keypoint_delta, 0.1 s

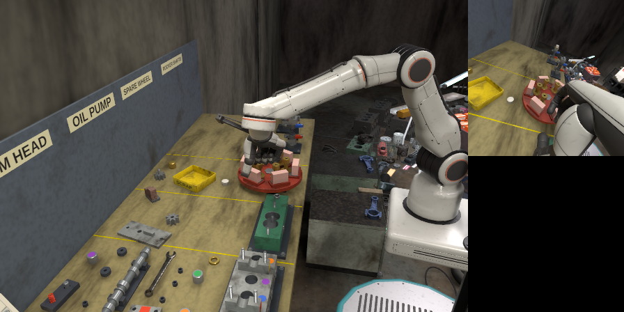R 34 580 1027, -21 97 11, 42 -1 91, 28, tips 23 32 155, 23 101 157, 9 62 105, -14 57 94, -30 55 85. Camera 737, -2 46 89, 100 4 0

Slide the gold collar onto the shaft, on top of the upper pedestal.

R475514460511503480500504494t500500500i500500500m500500500r500500500l500500500
